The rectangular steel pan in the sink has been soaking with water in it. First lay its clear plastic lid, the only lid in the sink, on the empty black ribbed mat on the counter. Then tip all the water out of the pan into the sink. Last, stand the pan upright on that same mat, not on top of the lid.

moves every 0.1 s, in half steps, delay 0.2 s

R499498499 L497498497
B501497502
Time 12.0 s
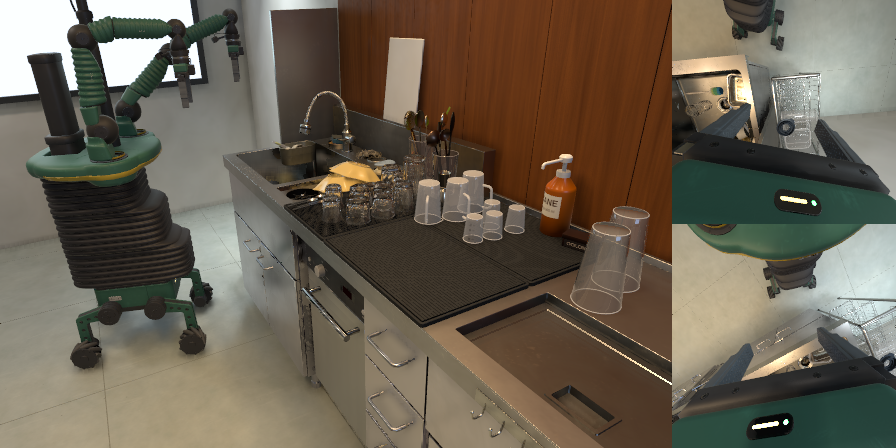C523 R354571720500600500485500599110e283507687 L383563831500600500485500599110e318529804

B504490506
L499496496 B509480511
B514471516
R504500486 B518462521
B521455525
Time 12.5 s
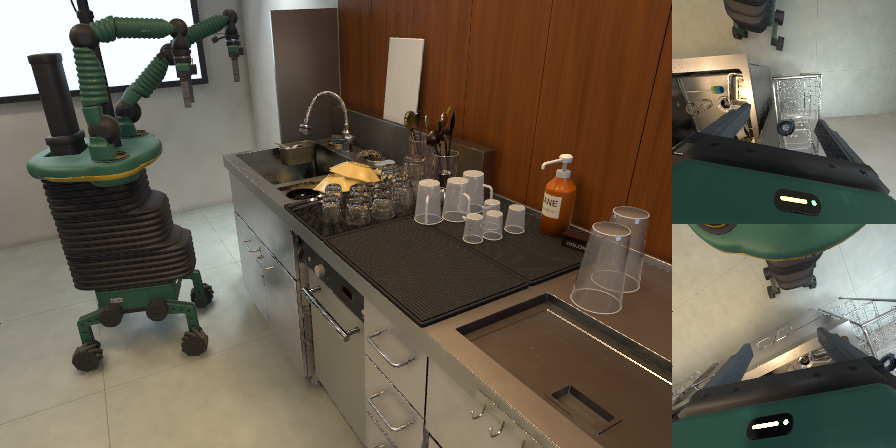C523 R358571718500600499482501598110e287507683 L383564830500600499482501598110e319529801

B524449529
B526445532
B528442533
B529441534
B528441534
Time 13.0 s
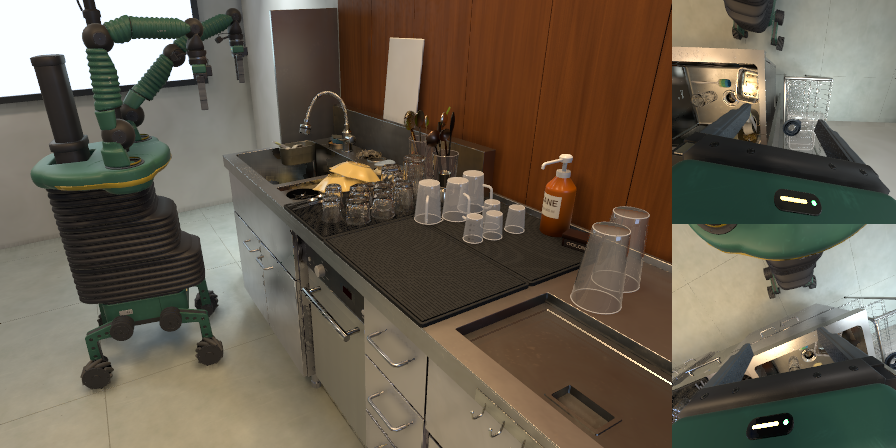C523 R377571703500600500472500596110e308507663 L390563816500600500472500596110e329529783

B527443533
B525446530
B523452527
B520459524
B516466519
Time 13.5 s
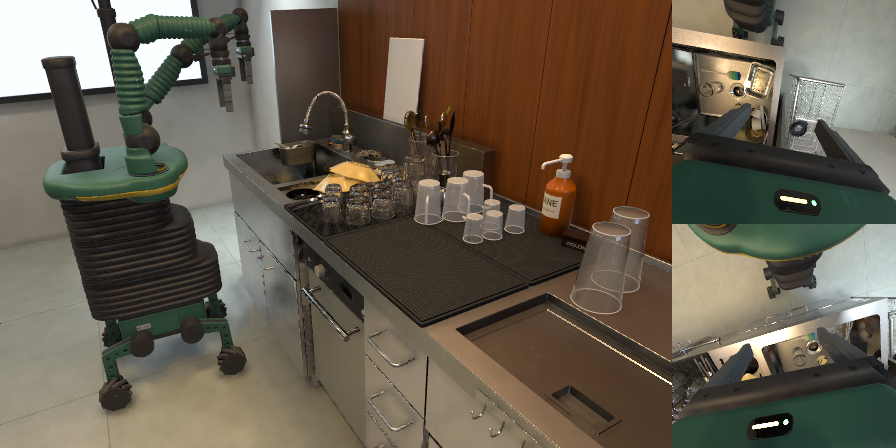C523 R402571688500600500459500591110e342507638 L401563803500600500459500591110e345529760

B511475514
B506485509
hold
hold
hold
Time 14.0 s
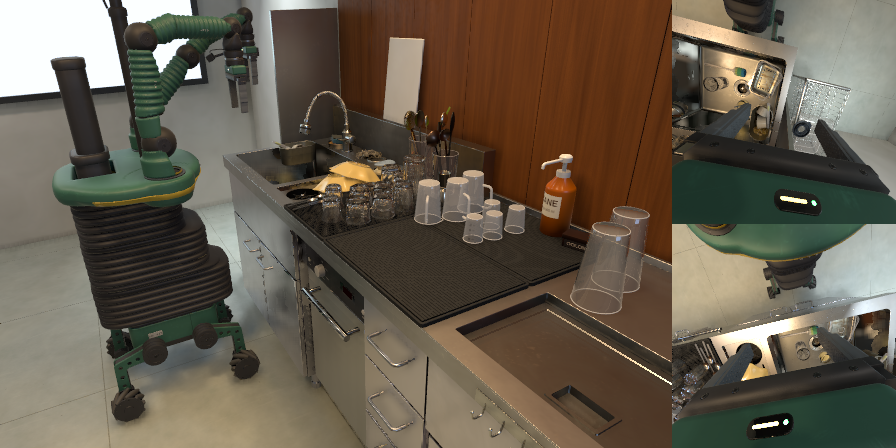C523 R411572684500600500455499589110e353507632 L404563798500600500455500589110e350529754

hold
hold
hold
hold
hold
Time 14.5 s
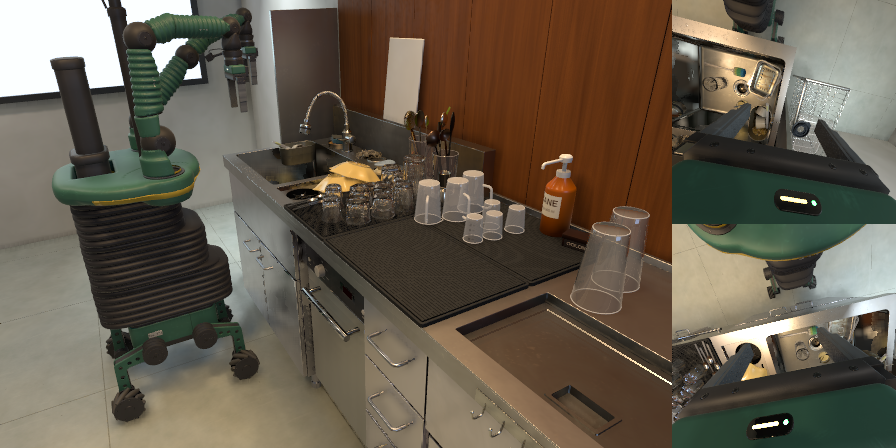C523 R411571685500600500455500589110e353507632 L404563799500600500455500589110e350529754

hold
R503518527500506500493 L493504501
R507538556500512500483 L488512505500500500496
R511554576500516500500 L485518508
R512560589501520499490 L482522510500500500493
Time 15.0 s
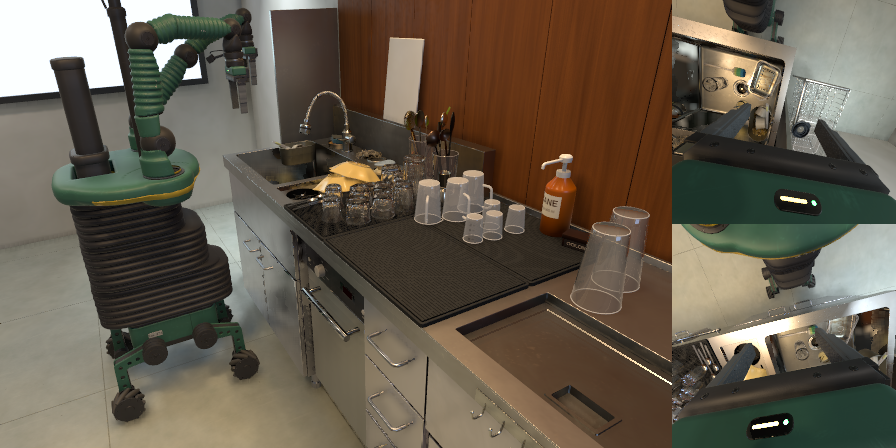C523 R411575690500600500459500591093e357507635 L403565800500600500455500589109e349528753

R513564593501520499500 L478524511
R513564593501520499490 L477526513500500500497
R512566594501520499500 L477528513
R512566594501520499490 L477528513501500499496
R513564593504520499500 L477528513
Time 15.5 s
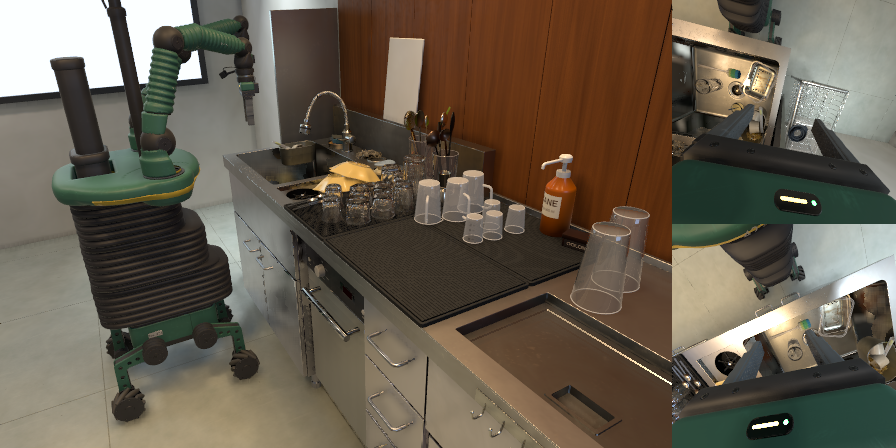C523 R415593714500600499476501597073e372512651 L398572804500600499455500589099e343523751

R513564593504520499478 L477528513500500500497
R513566593503520497500 L477528513
R513568590503520497500 L477528513500500500497
R514574584503518497500 L477528513
R513582574503516497500e533576567 L475528511501500501497
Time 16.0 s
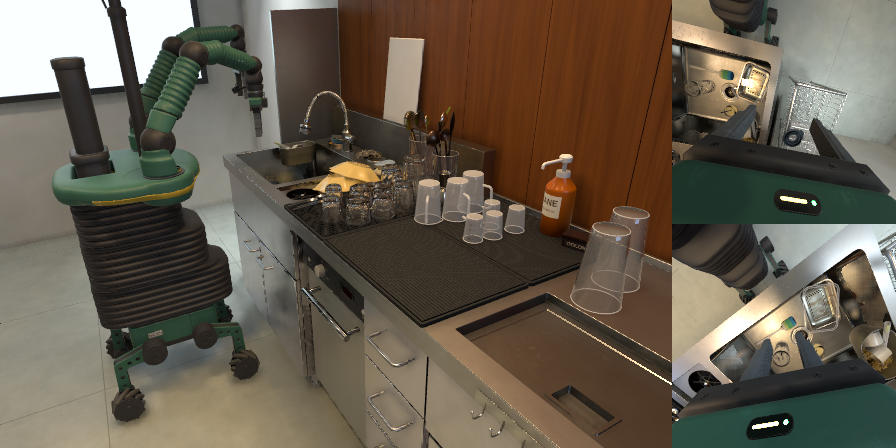C523 R419611739500600499494501600041e383526672 L392581808500600499455501589089e339521750

R512592562503514500500e534578556 L475530511
R512600546503510500500e530576546 L478528511501500499497
R510608529503506497500e523566535 L478526511
R508610517 L480524510
R508612509 L481520509
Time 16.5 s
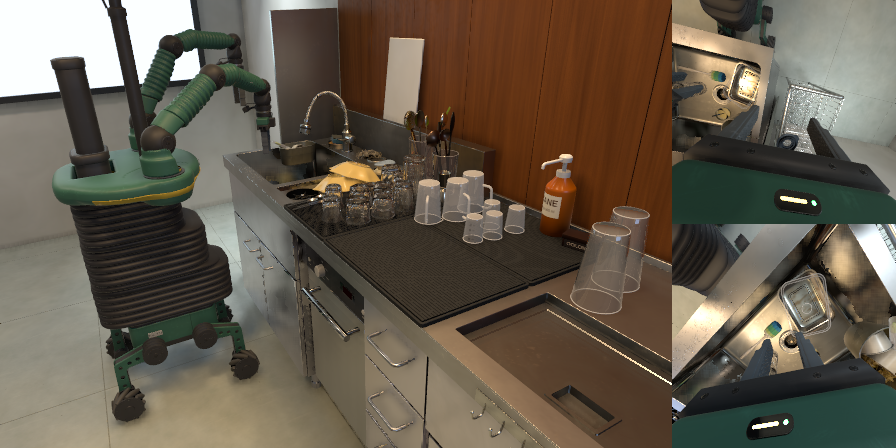C523 R422636754500600499505501600041e391546686 L386590812500600500455500589083e336519751

R507608505503500500500 L484516506500500500497
R507592502 L488512505
R506568500 L491506502
R501536499e511526503 L494502500
L497498497
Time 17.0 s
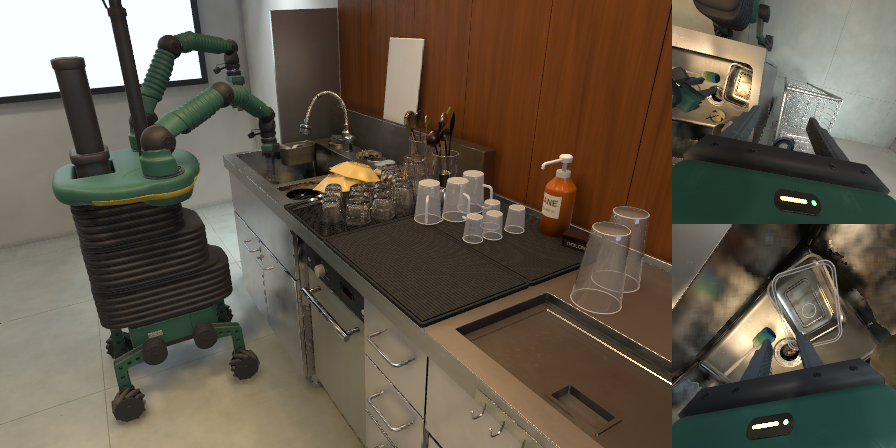C523 R424661756499600499506501600041e394558691 L383595814500600500455501590080e335519752

hold
hold
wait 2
R499496496 L499494496
R497494494 L497492494
hold
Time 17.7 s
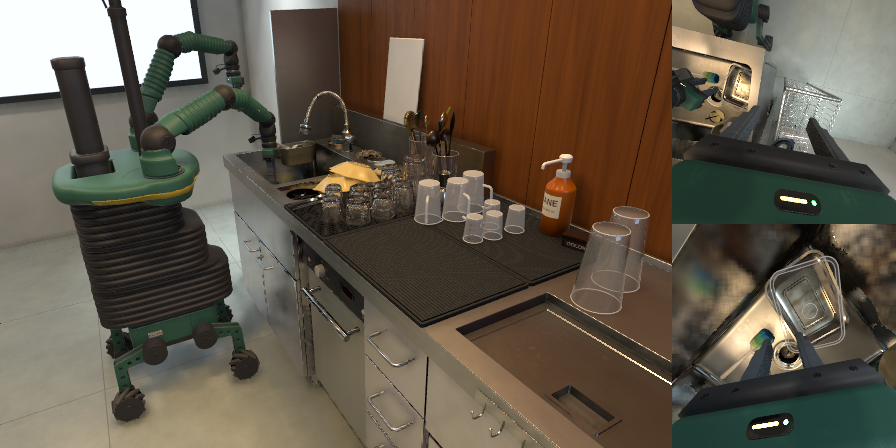C523 R424664756500600500506500600041e395561691 L382595814500600500455500590080e335519752

L499496496
hold
hold
R499520499
R494546500500498500500
R492566500500496500500e509552510
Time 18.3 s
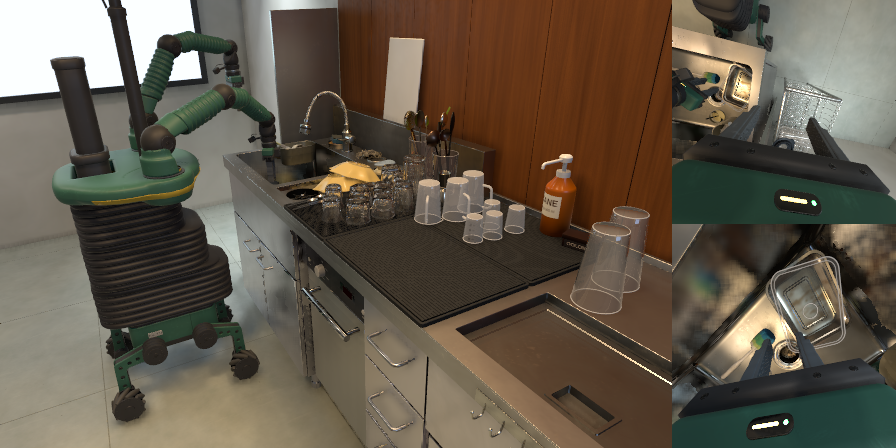C523 R424664755500600500506500600041e395561691 L382595814500600500455500590080e335519751

R493572501501496499500e512556508
R493562501e512552505
R493544501501498499500e504538504
R497520500
R499504499
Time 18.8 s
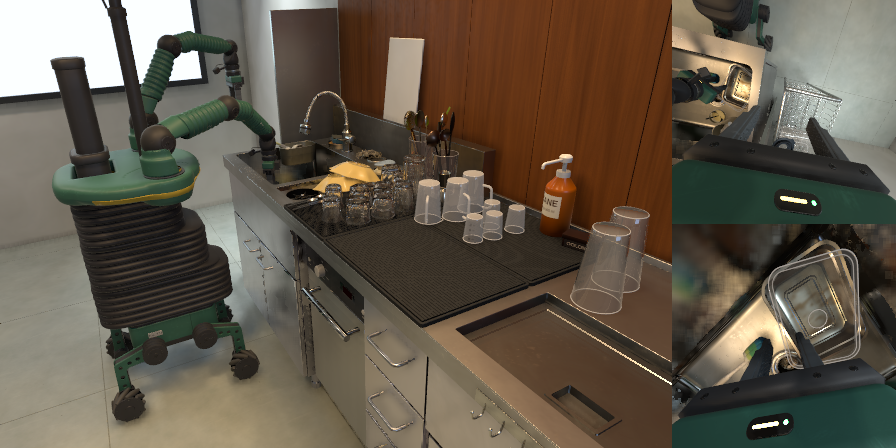C523 R422681756500600500503500600041e397574693 L382595814500600500455500590080e335519751

hold
hold
R500498497
R499502496
R497504497
R499504499
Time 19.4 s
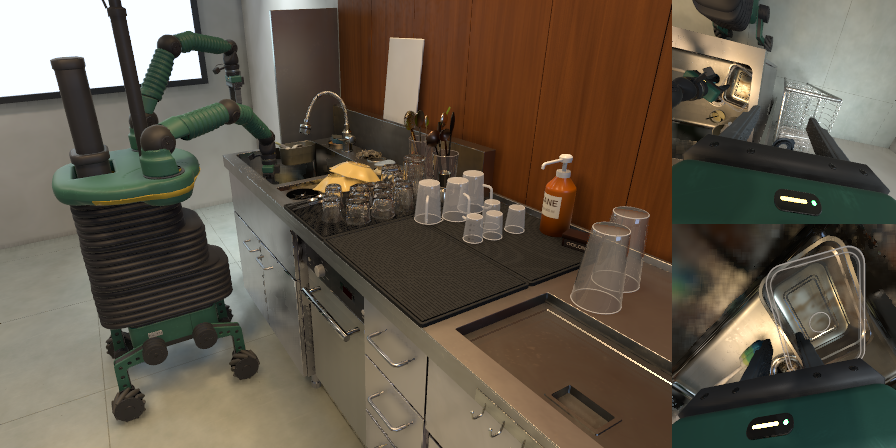C523 R422683756500600500503500600041e397574693 L382594814500600500455500590080e335519751

R499504499
R499504499
R499504499
R500504497
R500504497
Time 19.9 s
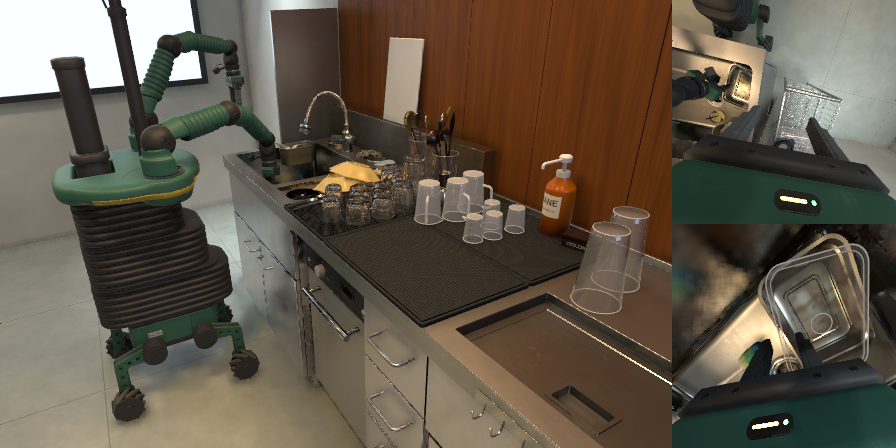C523 R422685756500600500503500600041e397576694 L382595814500600500455500590080e335519751

R500504497
R497504497
R497504497
R499504499
R499496499
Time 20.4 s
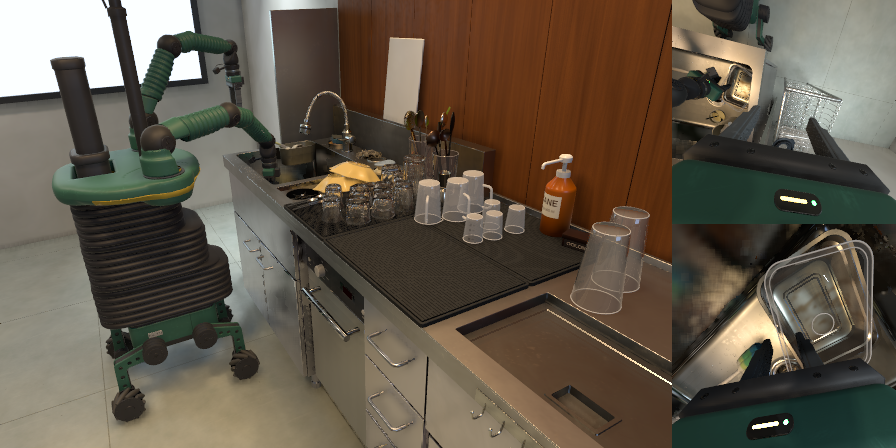C523 R422687756500600500503500600041e397577694 L382595814500600500455500590080e335519751

R500496497
hold
hold
hold
hold
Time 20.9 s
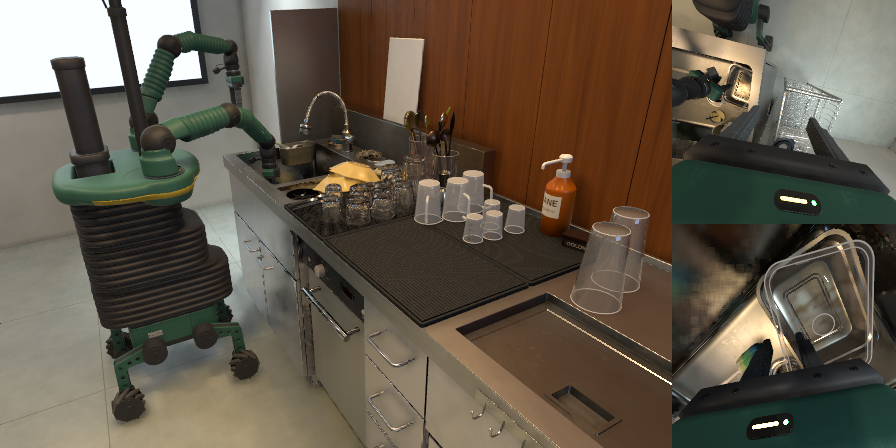C523 R422687756500600500503500600041e397578694 L382595814500600500455501590080e335519751

R497496497500500500460
hold
hold
R500498497
hold
hold
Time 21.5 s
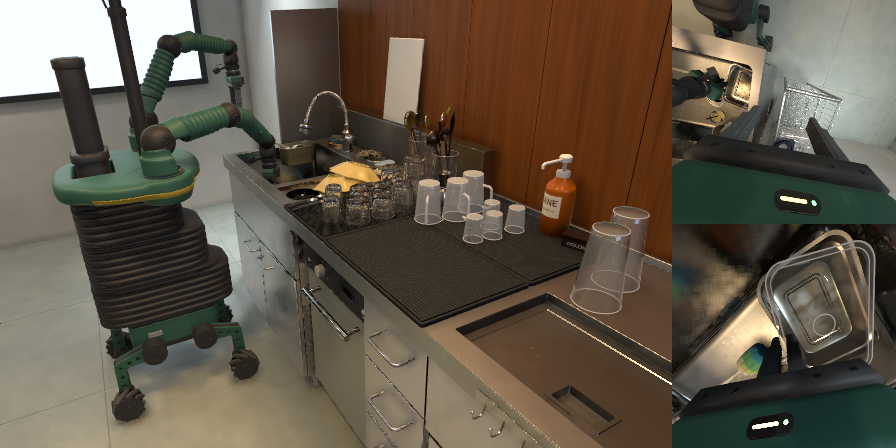C523 R422687756500600500503500600007e397577694 L382594814500600500455500590080e335519751

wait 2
R508470488
R517442477
R528422456
R533416438
R535406440
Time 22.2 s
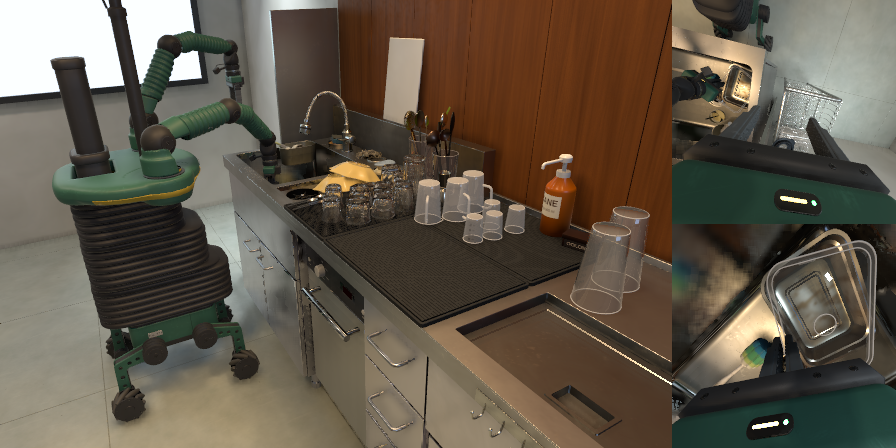C523 R424682754501600500503500600007e398572692 L382595814500600500455501590080e335519751

R527398452
R516390470
R505384485
R500382492
R499382490499502501500e489456472
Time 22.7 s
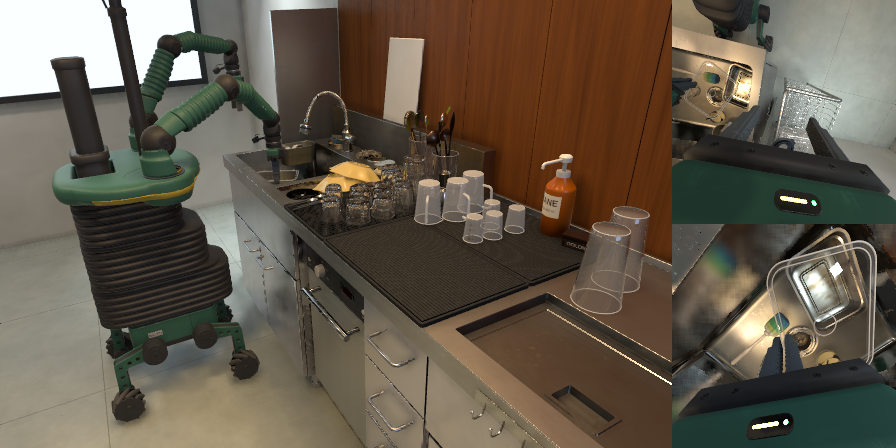C523 R431654741501600501503499600007e400546679 L382594814500600500455501590080e335519751

R490390477499512501500
R478404461500524500500
R466426447500532500500
R460444440500536503500
R460456437500538503500
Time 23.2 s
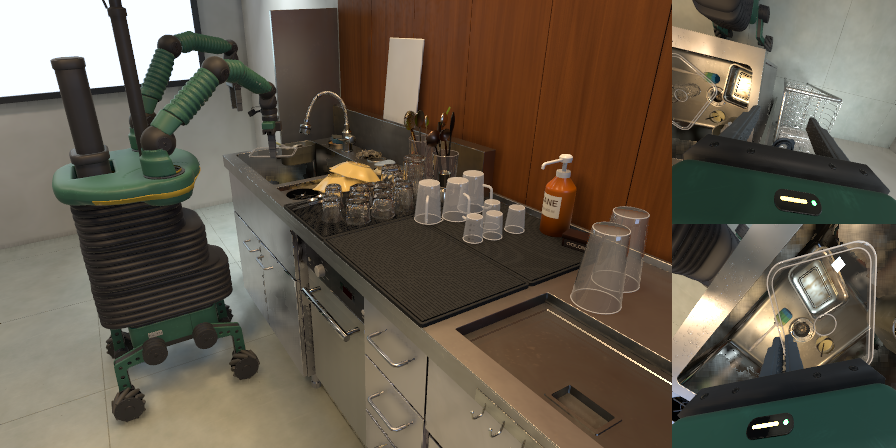C523 R428627736501600501514499599007e393530668 L382595814500600500455501590080e335519751

R463458437499540501500
R464460436499540501500
R468460434499540501500
R477464435499540501500
R488468433500540503500
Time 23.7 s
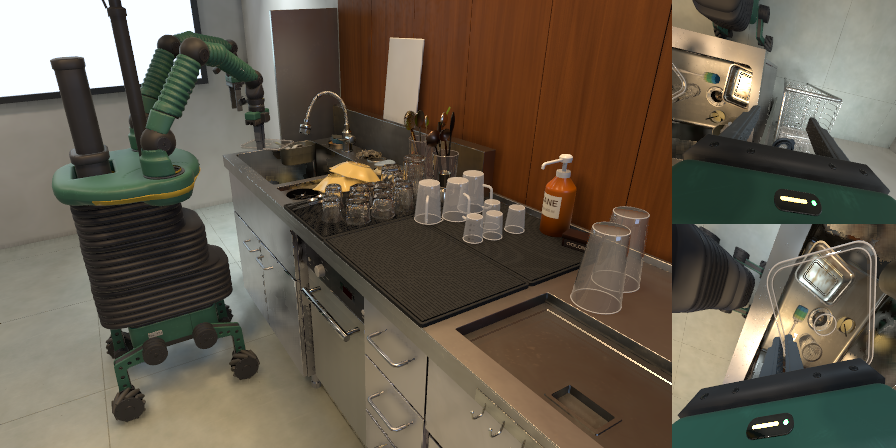C523 R419617719501600500548499588007e380516655 L382595814500600500455501590080e335519751

R500474433501540501500
R508476431500540500500
R518480430499538501500
R525484429499538501500
R528486429500538500500
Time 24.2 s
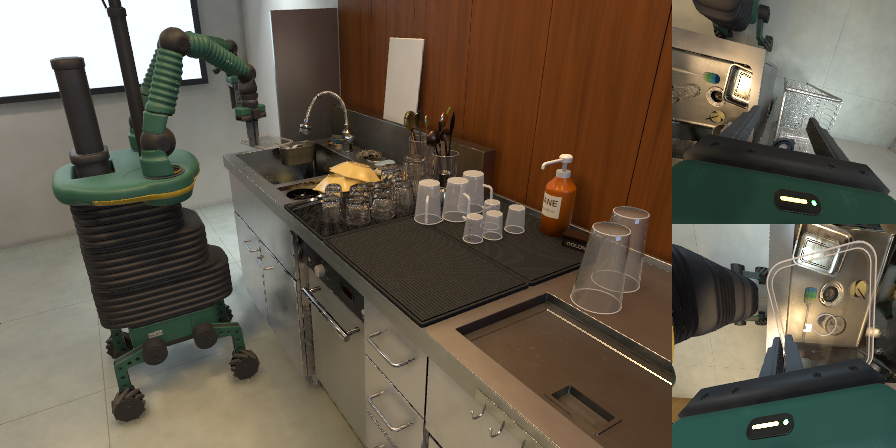C523 R417610704500600501574499567007e372511647 L382595814500600500455501590080e335519752

R530484428499540499500
R530484428499540499500
R529486431500536500500
R523488442500530500500
R517490456499524501500
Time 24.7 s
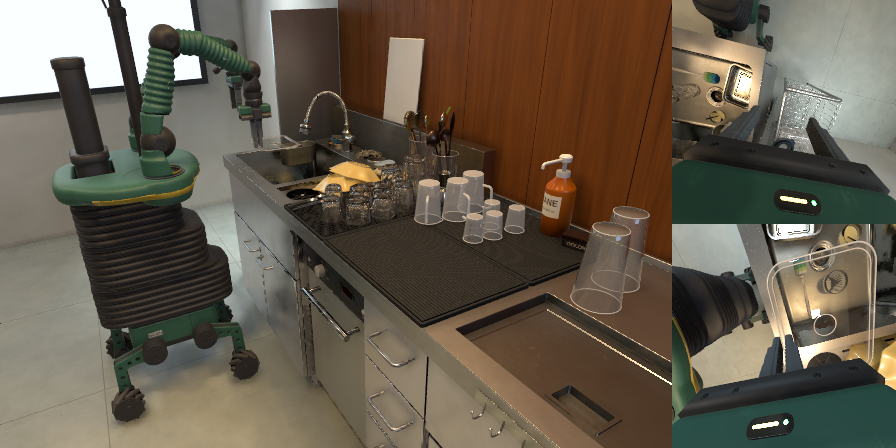C523 R426606684500600501594500534007e367509639 L382594814500600500455501590080e335519752

R510494475
R503496492499504499500
hold
hold
hold
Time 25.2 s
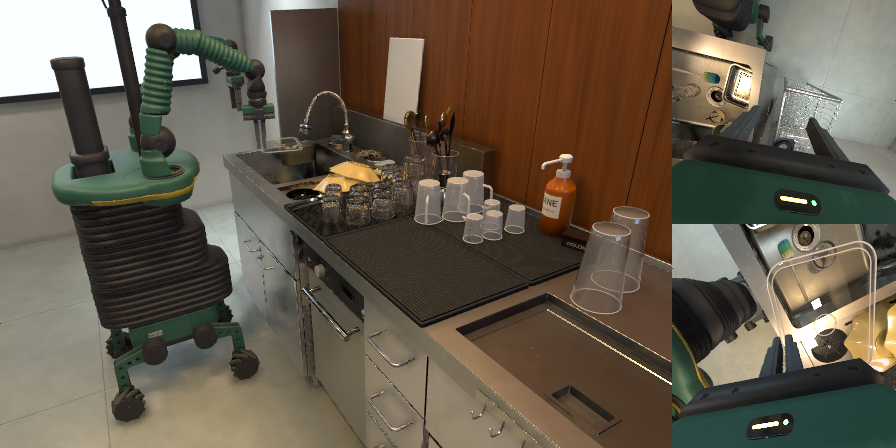C523 R429605676500600500598500520007e367508638 L382595814500600500455500590080e335519752

B500493500
B500482500
R502498490 B500469500
B501458499
B501449499
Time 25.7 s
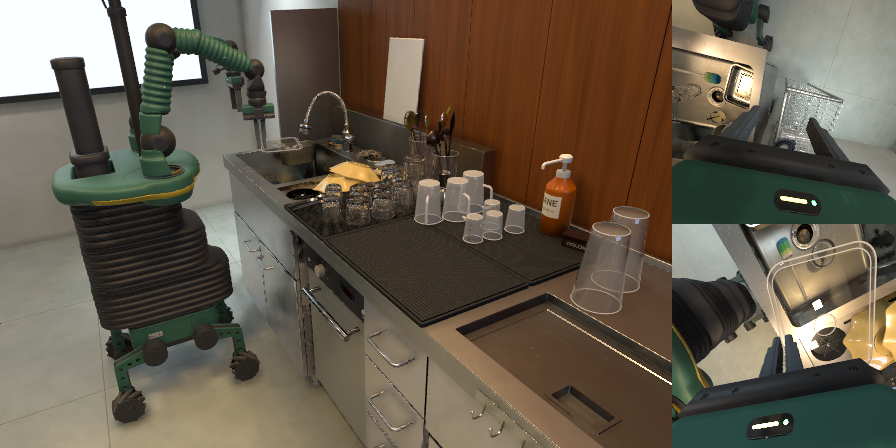C523 R430605673500600499598500520007e370508631 L384595811501600499455501589080e338519745

B500443500
R500498497 B500439500
B501438499
B501439499
B501443499
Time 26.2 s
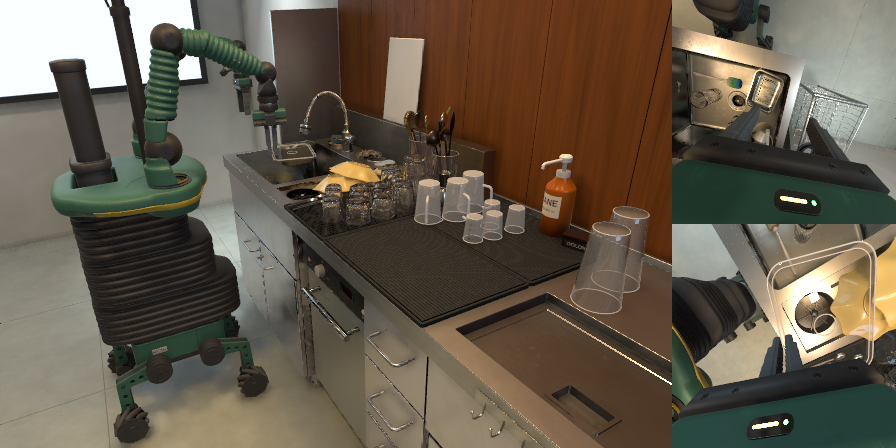C523 R445605644500600500598500520007e384508603 L399594782500600500456500590080e353519716

B501449499
B500457500
B500468500
B500481499
B500493499
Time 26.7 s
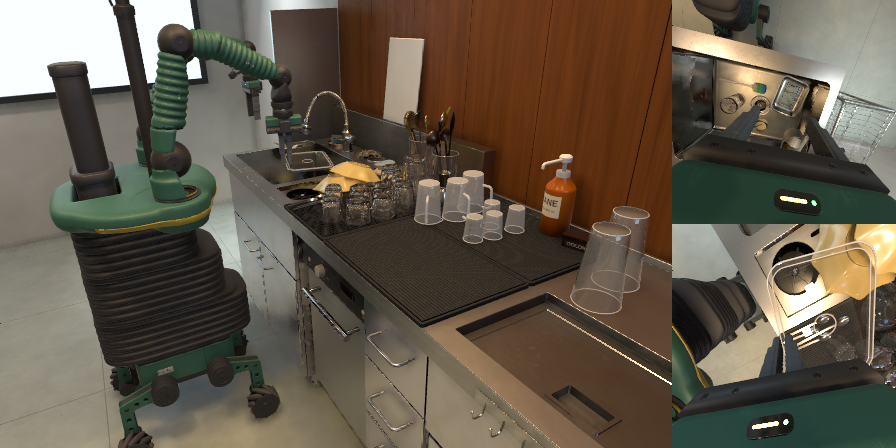C523 R458606618500600500598500520007e396508580 L412594756500600500456500590080e365519694

hold
hold
hold
hold
hold
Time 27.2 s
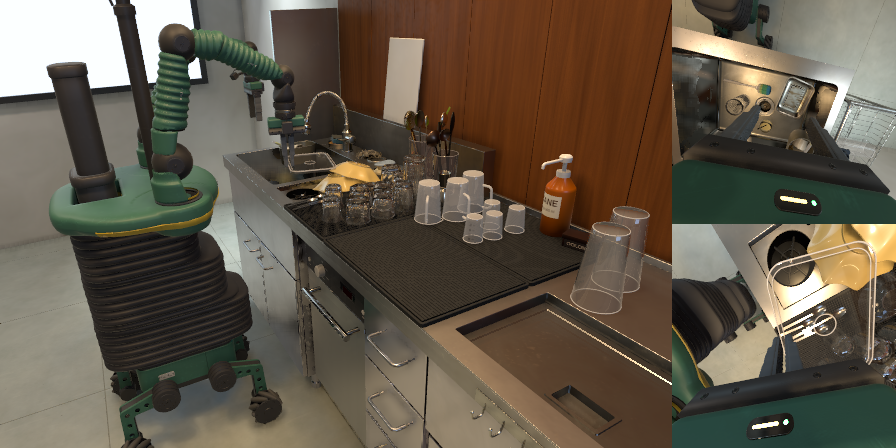C523 R459605617500600499598500520007e397508579 L413595755500600499456501590080e366519693

hold
hold
hold
R512496481500510500500 L501514499500502500497
R529498461500522500500 L506534500500504500500
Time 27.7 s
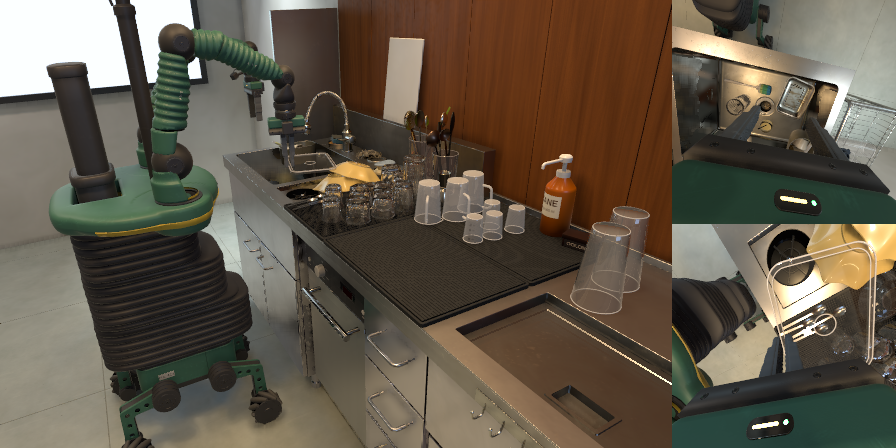C523 R459605616500600500598500520007e397508578 L413594754500600500456500590080e366519692

R541498444500532500500 L510550502500506500495
R549498438500536500500 L513560502501506499490
R551496433500538497500 L511566503501506499500
R549496435500538497500 L511566503500508500495
R548496436499536499500 L512568505500508500500
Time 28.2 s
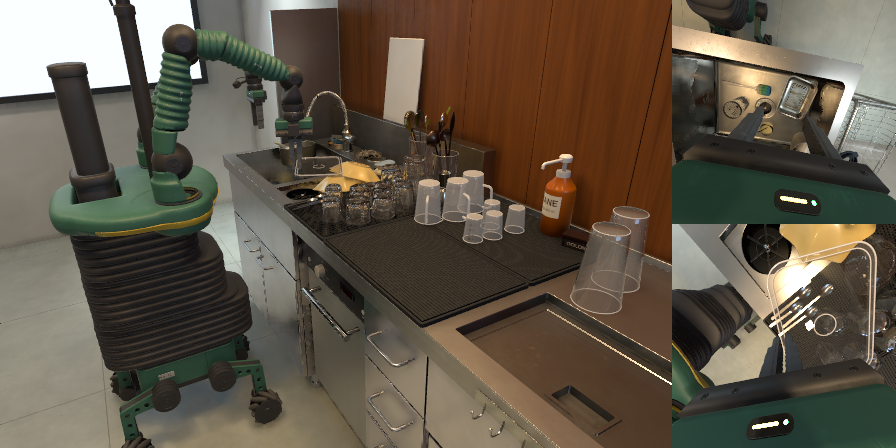C523 R468605605499600500600501495007e401509577 L416607755500600500460501592067e368522695

R550498436500536500500 L514568504501506499488
R552498435500538500500 L513568502503506500500
R549498435499538499500 L511566503503506500500
R548498436500536497500 L510568502503506500500
R549496435500536497500 L507568502503506500500
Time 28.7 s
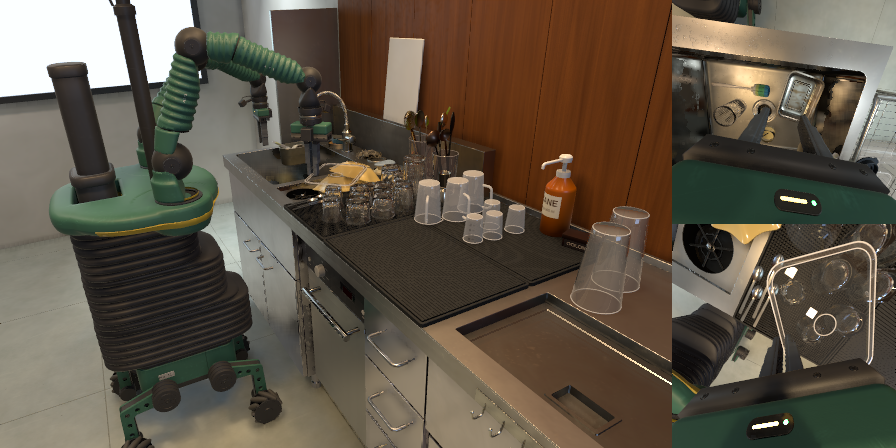C523 R482605588499600500592501461007e410512577 L419626757500600500466500594050e374529701

R549496435499538499500 L507568502503506500500
R550498436499538499500 L505568503504504499500
R550500436499536499500 L504568502506502500500
R550502436499536499500 L501568501506502500500
R556516434500536497500 L500568500506502500500
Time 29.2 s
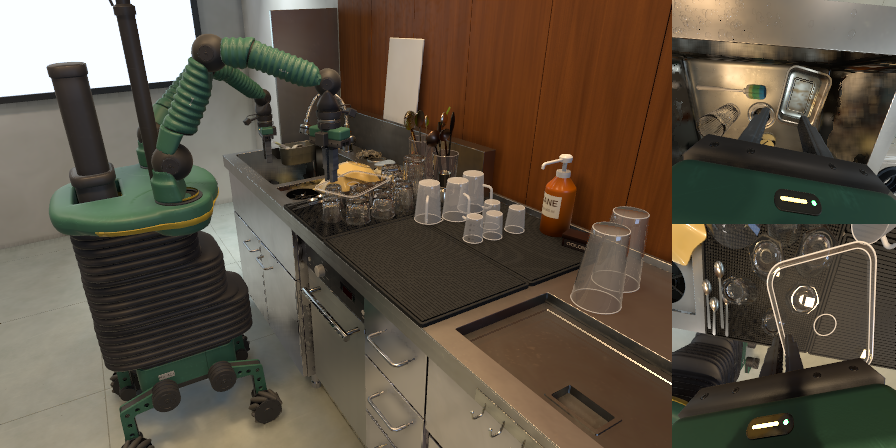C523 R495605571499600500574500432007e421517575 L421645758499600502470498595050e379537705

R562534434500534497500 L499570499507500502500
R563554441500528497500 L499570499508500500500
R560570450499522499500 L499568501508500500500
R548584460499516499500 L497564500507500502500
R534590472500510497500 L497558500507500502500
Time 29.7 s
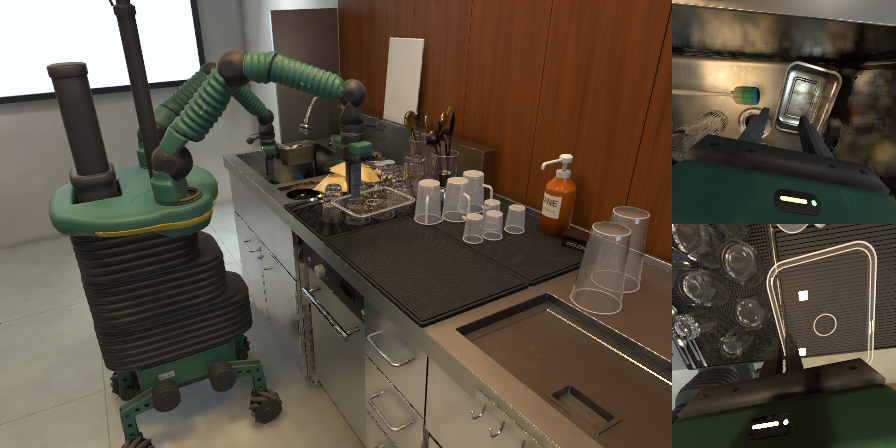C523 R511614555499600500551500414007e438530570 L422665758498600508471492595050e385546708

R518578487 L497546500506500500500
R504558496 L499530499
R499530501499500499500 L497514500503500500500
hold
hold
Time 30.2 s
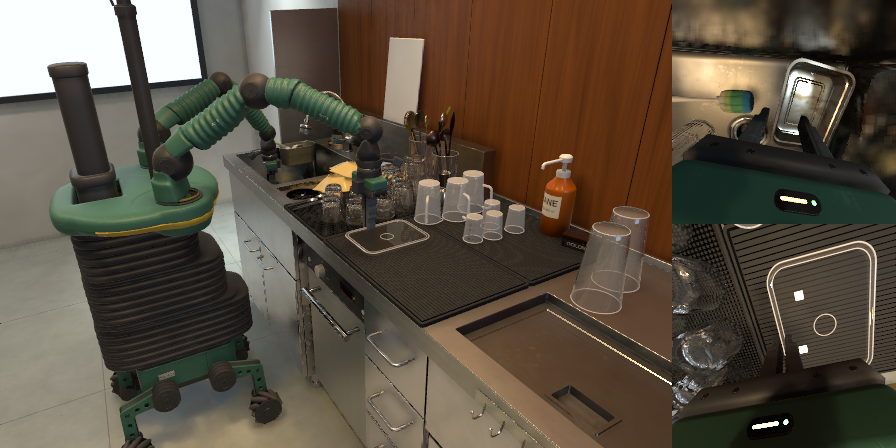C523 R518634550500600500545500411007e446540568 L422678758496599512471488595050e390552709

hold
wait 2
R497496503 L499498501
L497498503
hold
R497496500
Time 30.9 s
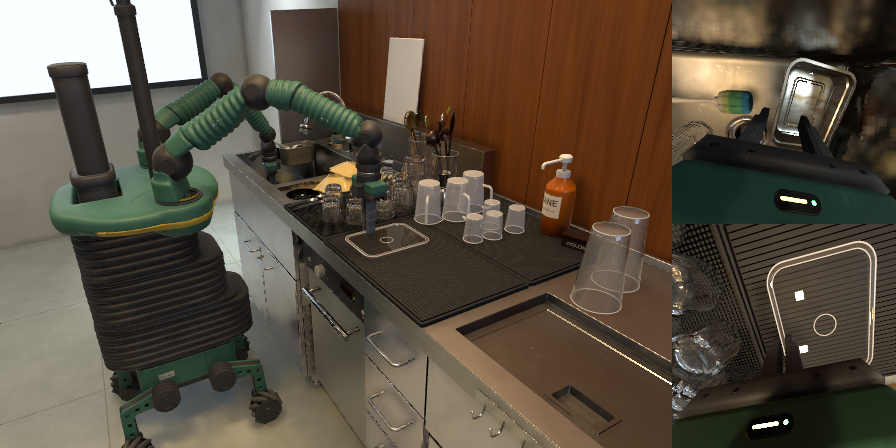C523 R518635550500600500545500411007e446540569 L422678758496599513471487595050e390553708

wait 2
R497498500
R497502500
R497504500
R500504500
R500504500
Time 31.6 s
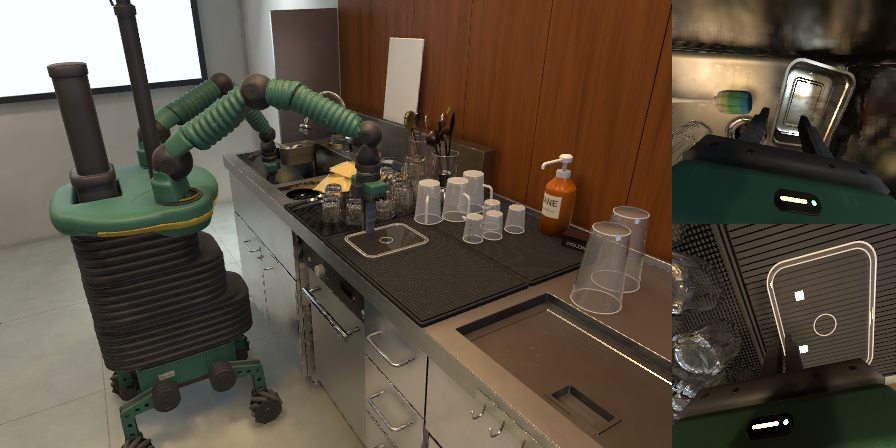C523 R517635550500600500545500411007e446540569 L421678758496599513471487595050e390553709

R497504500
R497496500
hold
hold
hold
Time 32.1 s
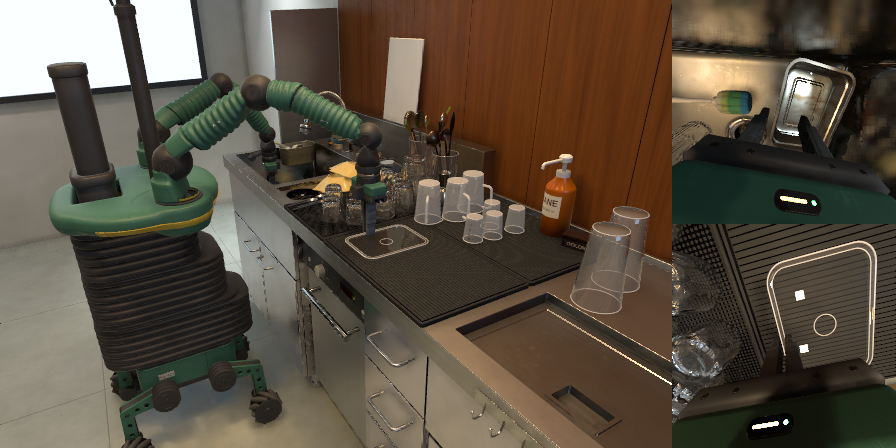C523 R518636550500600500545500411007e446540569 L421678758496599513471487595050e390553709

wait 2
R497496500500500500523 L500522494500502500500
L502550490500504500500
L499568496
R497492500 L498570504
R492466497 L497560508
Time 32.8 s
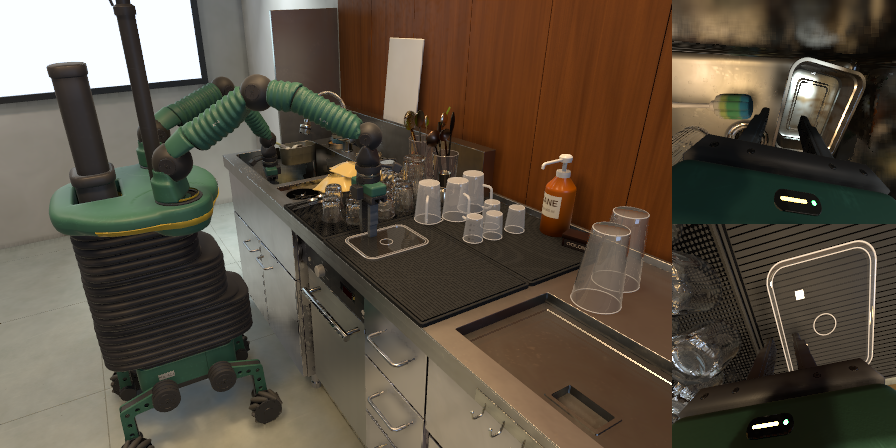C523 R518636550500600500545500411030e446540569 L422687757496599512473487595050e392559710

R482436492 L497546505
R458418489500490500500 L497524503
R434416486500480500500 L497506500501500499460
R414428485500472500500 L497496500501500499460
R403442485501466501500 L497496500500500500460
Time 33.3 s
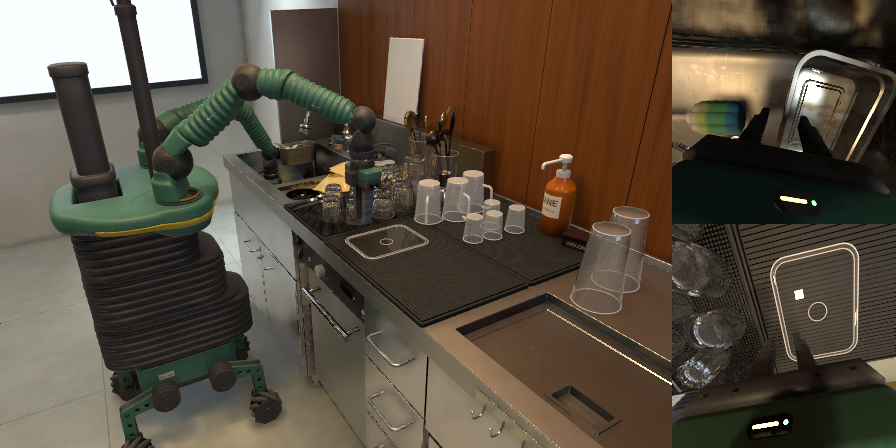C523 R512623549500600500549500413030e441533569 L421698759496599512473487595050e393568712

R399450486501464501500 L497498500500500500466
R400452487501464501500
R414458488500470503500
R435468491500476503500
R465484494
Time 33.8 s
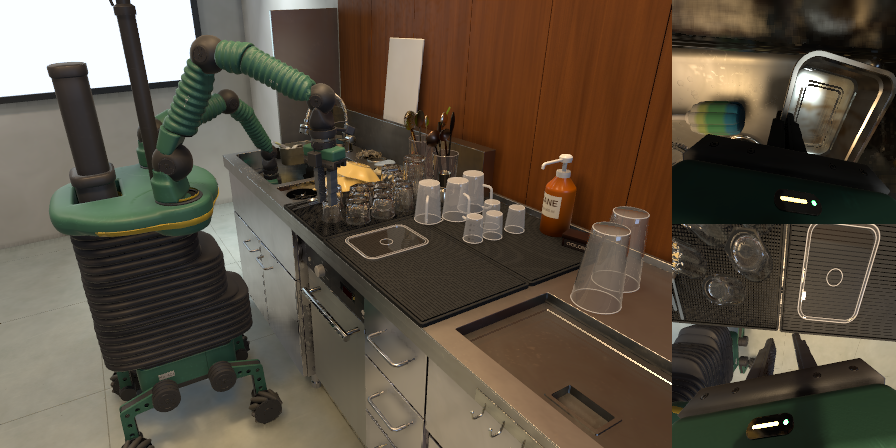C523 R488609545502600500573499432030e418516568 L421698759496599513473487595003e393568712

hold
hold
hold
hold
R497496500
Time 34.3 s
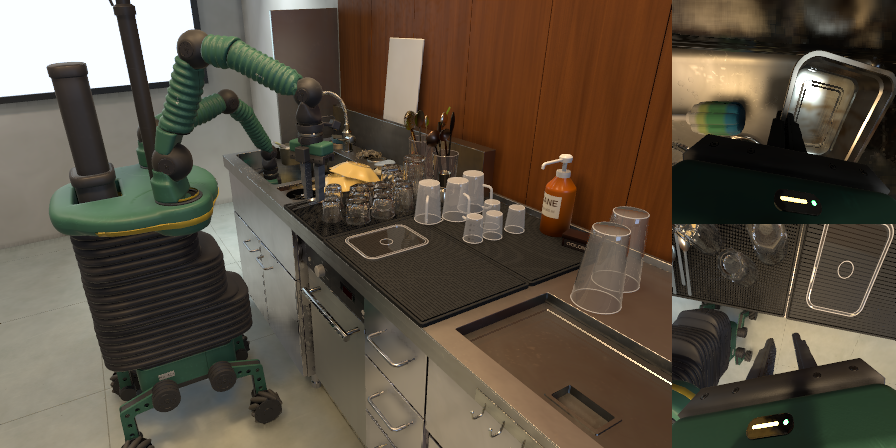C523 R481606544500600500578500437030e411512567 L421698759496599512473487595003e393568713

L504484496500500500500
L515460490499500499500
L526442485495496497500
L533434476485488492500
L534440475477482489500
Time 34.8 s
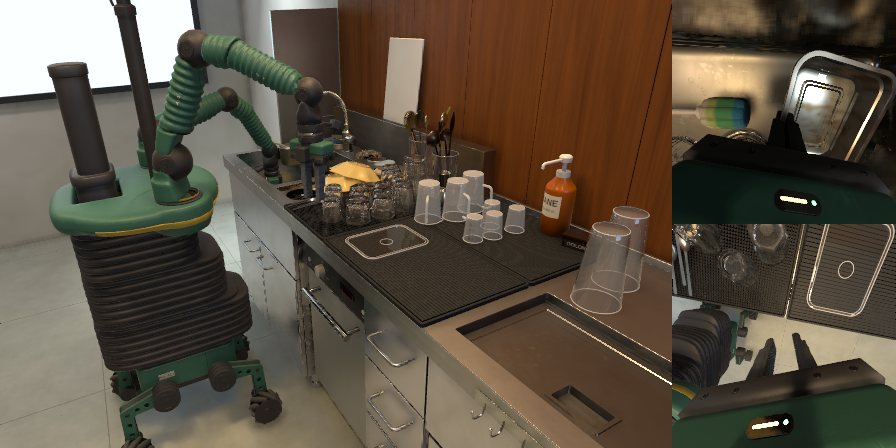C523 R481606544500600500578500437030e411512567 L424692756497600509472490595003e392564712

L534446475474482486500
L534450478474482486500
L534448478474480486500
L532448479473480484500
L531448481473480484500
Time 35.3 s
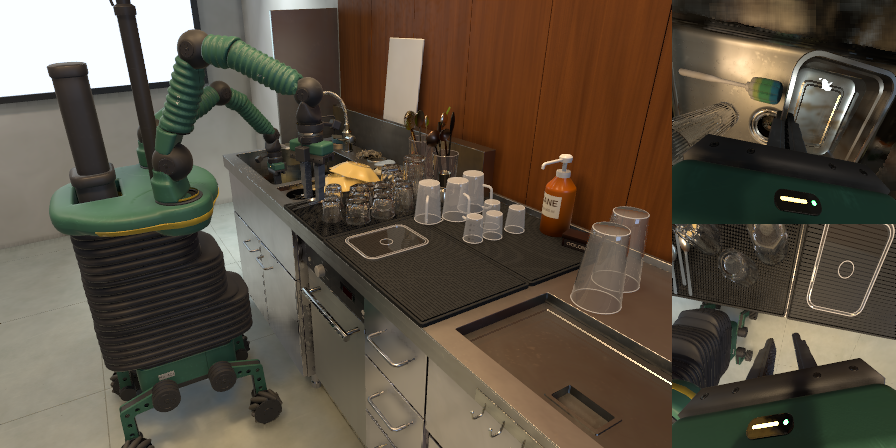C523 R481606544500600500578500437030e411512567 L432680750508599488458514589003e386560716

L528448486474480483500
L525448489476480482500
L522448494476482482500
L517448498477482480500
L514448501476480479500
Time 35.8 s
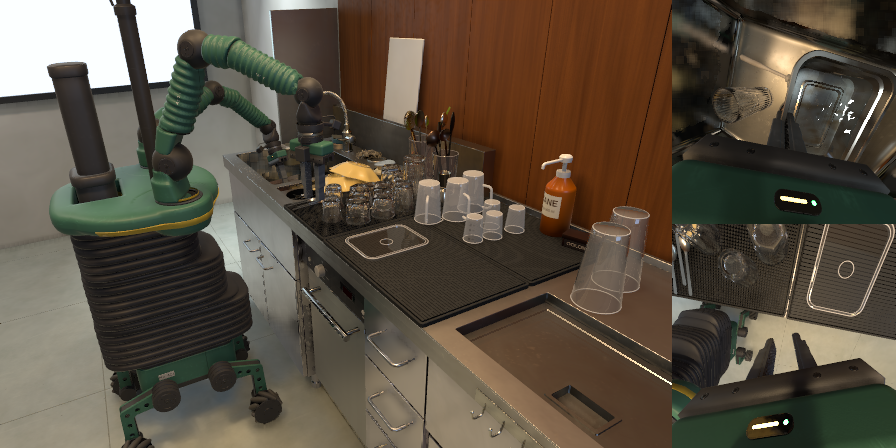C523 R481606544500600500578500437030e411512567 L440668746527590466447543573003e378561722

L513448502477480477500
L514448504479482479500
L511446503479482479500
L508446506479480476500
L503444506479482476500
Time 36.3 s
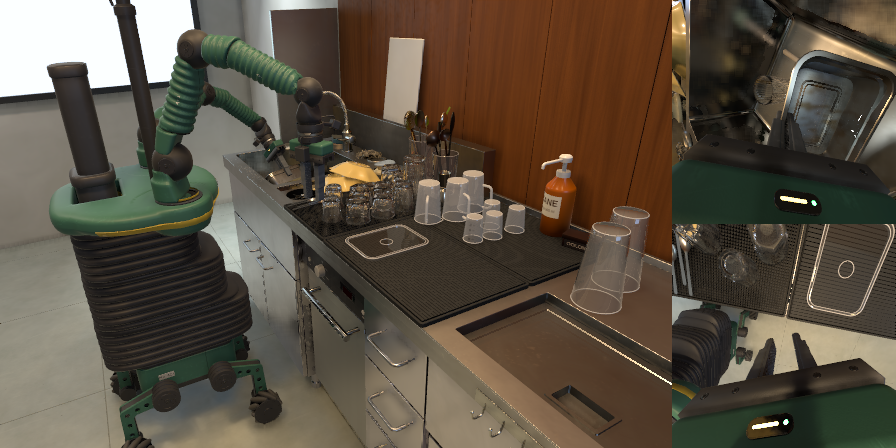C523 R481606544500600500578500437030e411512567 L445655747550574455447568552003e368562728

L498444504479482476500
L496442504480482475500
L493442504482482473500
L490440504485484474500
L486440505483484472500
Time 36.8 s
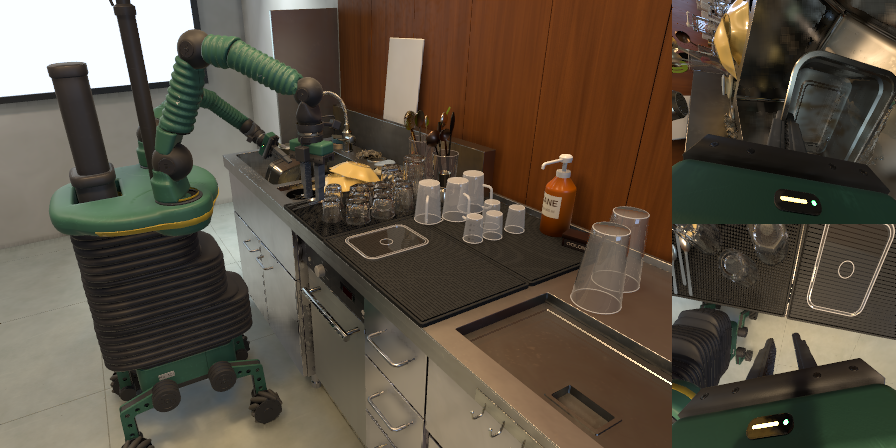C523 R481606544500600500578500437030e411512567 L445641749573550453459587528003e354562732

L483440505483484469500
L480440505483486469500
L477440502486488469500
L474440501486488469500
L473442503485488468500
